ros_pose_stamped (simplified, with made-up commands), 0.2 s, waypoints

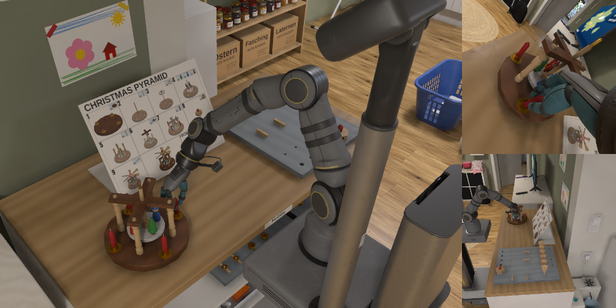R 431 188 73, -2 1 -100, 10 99 0, 9, tips 12 27 105, 21 47 105, 5 50 105. Base. Camera -307 704 971, 56 -54 -63, -69 -72 1
pose: {position: {x: 0.4312, y: 0.1880, z: 0.0734}, orientation: {x: -0.052, y: -0.999, z: -0.003, w: 0.009}}
gripper: {position: 0.0092}
thumb: {thumb_x: 0.0124, thumb_y: 0.0267, thumb_z: 0.1045}
index: {index_x: 0.0208, index_y: 0.0467, index_z: 0.1054}
middle: {middle_x: 0.0050, middle_y: 0.0503, middle_z: 0.1050}
base: {forward: 0.0000, left: 0.0000, turn_left: 0.000}

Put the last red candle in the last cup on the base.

pose: {position: {x: 0.4307, y: 0.1881, z: 0.0733}, orientation: {x: -0.052, y: -0.999, z: -0.003, w: 0.007}}
gripper: {position: 0.0239}
thumb: {thumb_x: 0.0124, thumb_y: 0.0187, thumb_z: 0.1045}
index: {index_x: 0.0208, index_y: 0.0587, index_z: 0.1054}
middle: {middle_x: 0.0050, middle_y: 0.0583, middle_z: 0.1050}
base: {forward: 0.0000, left: 0.0004, turn_left: 0.000}
